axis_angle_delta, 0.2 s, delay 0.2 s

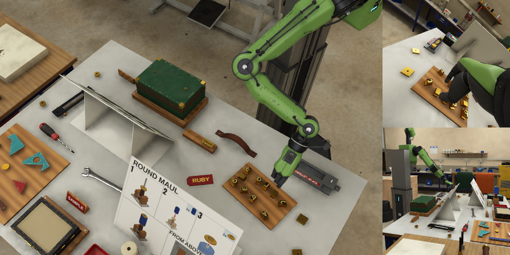R 277 -493 917, 1 -8 -100, 22 -97 9, 18, tips 15 24 125, 15 70 125, 6 43 75, -10 40 66. Base. Camera 593 -1140 2150, -46 36 -81, 62 78 -1

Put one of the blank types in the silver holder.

position: -0.1 -0.7 -1.0; rotation: 0.01 0.99 -0.13 1.3; gripper: 1.9; thumb: 0.0 0.0 0.0; index: 0.0 0.1 0.0; middle: 0.0 0.0 0.0; ring: 0.0 0.0 0.0
base: 0.0 0.0 0.0
